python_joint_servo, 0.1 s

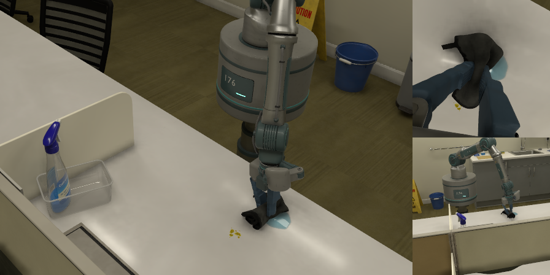R joints -41 62 94 15 21 26, 454 398 22, -2 11 -99, 0 99 11, 15. Torso joints 267. Camera 1341 937 1022, -60 -54 -60, -69 72 5
arm.servo_j([-0.713, 1.083, 1.647, 0.270, 0.364, 0.460])
arm.gripper.move(0.015)
torso.move(0.267)

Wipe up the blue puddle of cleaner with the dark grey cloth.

arm.servo_j([-0.741, 1.105, 1.594, 0.258, 0.389, 0.502])
arm.gripper.move(0.000)
